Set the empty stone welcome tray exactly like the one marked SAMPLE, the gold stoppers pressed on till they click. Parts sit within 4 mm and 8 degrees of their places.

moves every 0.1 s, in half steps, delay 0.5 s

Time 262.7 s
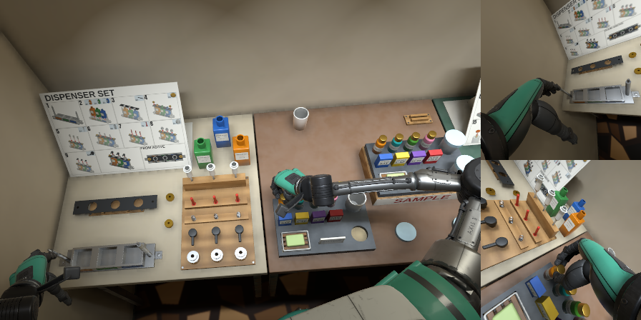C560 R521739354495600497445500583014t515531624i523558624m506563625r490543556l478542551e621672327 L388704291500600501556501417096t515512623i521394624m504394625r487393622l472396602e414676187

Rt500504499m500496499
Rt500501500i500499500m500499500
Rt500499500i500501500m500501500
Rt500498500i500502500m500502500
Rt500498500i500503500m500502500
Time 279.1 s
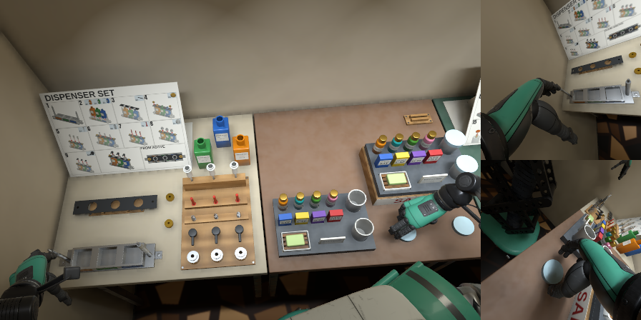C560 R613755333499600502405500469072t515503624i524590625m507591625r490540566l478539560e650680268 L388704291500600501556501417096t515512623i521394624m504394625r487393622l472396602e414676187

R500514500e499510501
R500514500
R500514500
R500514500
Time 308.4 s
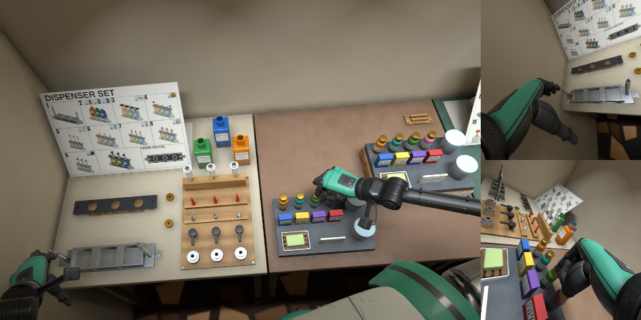C560 R548737355467593514423465553000t521544580i517547624m506543574r490540566l478539560e644662296 L388704291500600501556501417096t515512623i521394624m504394625r487393622l472396602e414676187

Ri499502500
Ri500501500
R499502501499500499500i499502501
R501496501
R496490502499500499500i500499500
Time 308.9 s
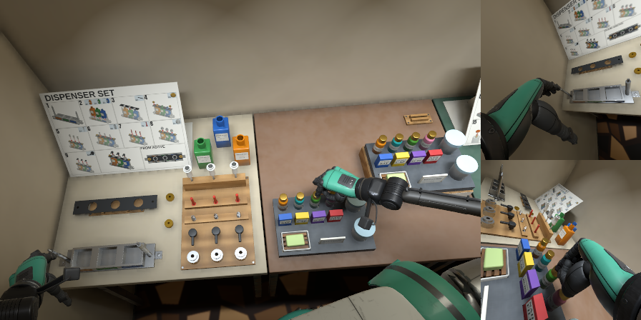C560 R548737355467593514423465553000t521544580i517547624m506543574r490540566l478539560e644662296 L388704291500600501556501417096t515512623i521394624m504394625r487393622l472396602e414676187

R483486498i500499500
R467486495499500499500i500499500
R453492495
R449500497499500499500
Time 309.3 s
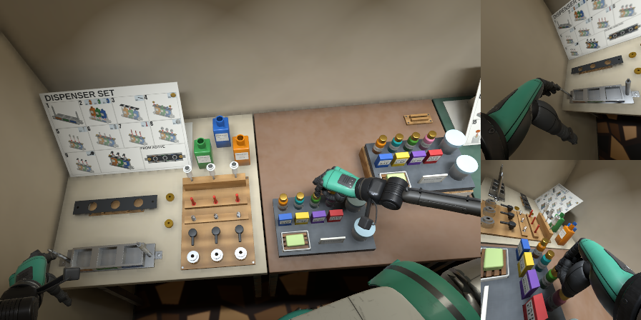C560 R548737355467594513423465554000t521544580i517548624m506543574r490540566l478539560e644662296 L388704291500600501556501417096t515512623i521394624m504394625r487393622l472396602e414676187

R455504500
R470506500499502499500
R486504498
R496504496500500500500
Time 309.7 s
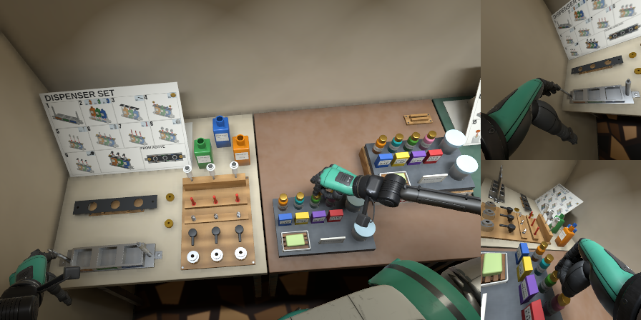C560 R545734355468594512423466554000t521544580i517548625m506543574r490540566l478539560e644663296 L388704291500600501556501417096t515512623i521394624m504394625r487393622l472396602e414676187

hold
R500504500
hold
hold
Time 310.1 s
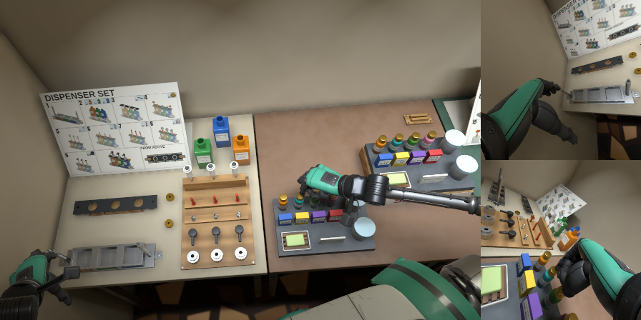C560 R536734355469594511422468554000t521544580i517548625m506543574r490540566l478539560e642669302 L388704291500600501556501417096t515512623i521394624m504394625r487393622l472396602e414676187

hold
hold
hold
hold
hold
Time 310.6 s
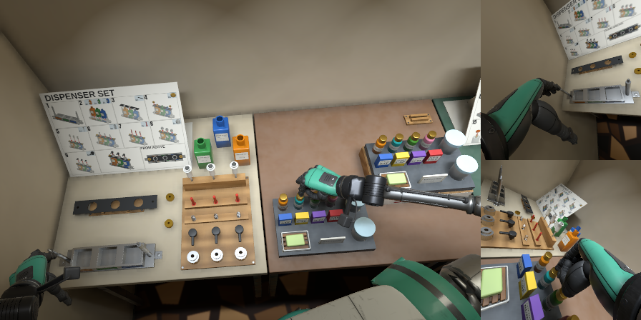C560 R536734354469594511422468554000t521544580i517548625m506543574r490540566l478539560e642669302 L388704291500600501556501417096t515512623i521394624m504394625r487393622l472396602e414676187

R499506499
R500514497503500503500
R500520497
R500522497
R499520499
R500520500i500499500
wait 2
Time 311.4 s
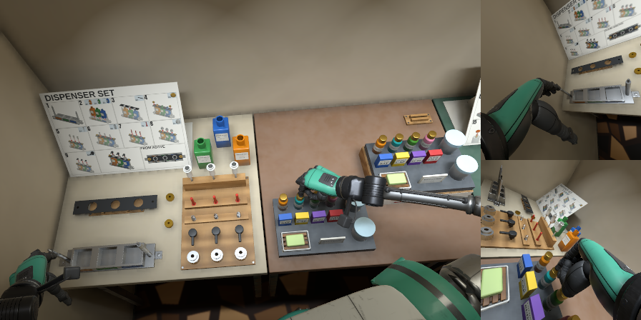C560 R536735354468594512423467554000t521544580i517548625m506543574r490540566l478539560e642669302 L388704291500600501556501417096t515512623i521394624m504394625r487393622l472396602e414676187

hold
hold
hold
hold
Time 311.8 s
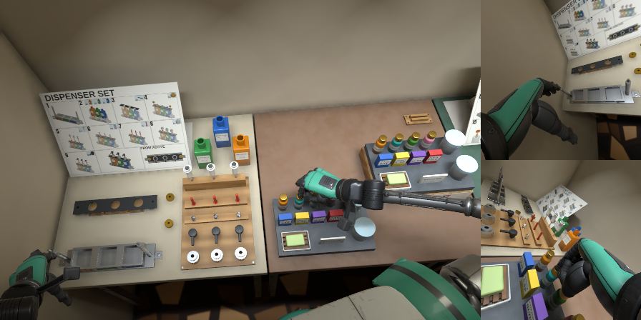C560 R536737354467593513423465553000t521544580i517548625m506543574r490540566l478539560e641670303 L388704291500600501556501417096t515512623i521394624m504394625r487393622l472396602e414676187

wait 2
R500498500
R499490499i500501500
R487484499i500501500
R474486496
R457490497
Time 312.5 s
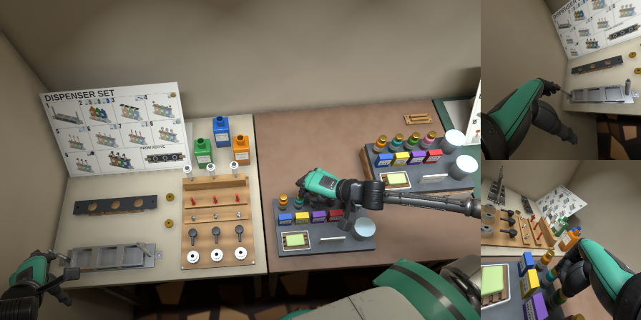C560 R536737354467593513423465553000t521544580i517548624m506543574r490540566l478539560e641670303 L388704291500600501556501417096t515512623i521394624m504394625r487393622l472396602e414676187

R449496497497500500500i500502501
R453502498
R464506498
R480506498
